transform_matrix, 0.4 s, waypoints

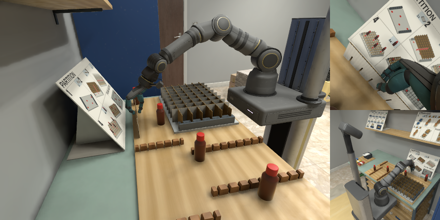R 669 46 64, 0 0 -100, 100 5 0, 12, tips 13 27 105, 18 52 105, 4 51 105. Base. Camera 662 751 402, -15 -89 -44, -98 19 -5
matrix: -0.051 0.999 -0.002 0.669 0.999 0.051 -0.002 0.046 -0.002 -0.002 -1.000 0.064; gripper: 0.012; thumb: 0.013 0.027 0.105; index: 0.018 0.052 0.105; middle: 0.004 0.051 0.105
base: 0.000 0.000 0.000

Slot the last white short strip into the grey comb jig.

matrix: -0.052 0.999 -0.001 0.669 0.999 0.052 -0.002 0.046 -0.002 -0.001 -1.000 0.064; gripper: 0.000; thumb: 0.014 0.035 0.104; index: 0.018 0.044 0.104; middle: 0.004 0.043 0.104
